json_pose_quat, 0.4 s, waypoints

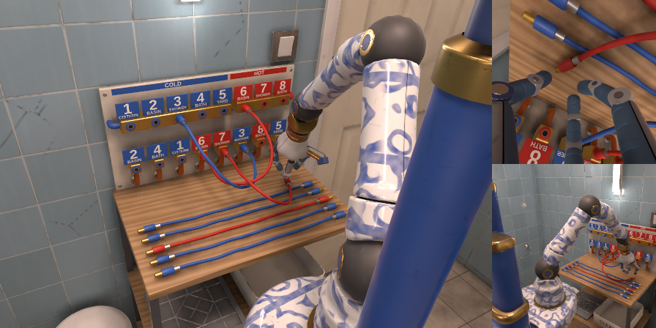R 547 -211 65, 33 -8 -94, 10 99 -5, 28, tips 0 -40 146, 11 7 147, -12 6 147. Base. Camera -172 389 675, 70 -46 -54, -52 -85 4
{"arm": {"position": [0.547, -0.211, 0.065], "rotation": [0.168, 0.044, 0.984, -0.035], "gripper": 0.028, "thumb": [0.000, -0.040, 0.146], "index": [0.011, 0.007, 0.147], "middle": [-0.012, 0.006, 0.147]}, "base": [0.000, 0.000, 0.000]}

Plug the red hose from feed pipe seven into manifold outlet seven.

{"arm": {"position": [0.545, -0.215, 0.030], "rotation": [0.134, 0.048, 0.989, -0.027], "gripper": 0.017, "thumb": [0.000, -0.035, 0.146], "index": [0.005, 0.003, 0.147], "middle": [-0.007, 0.004, 0.147]}}
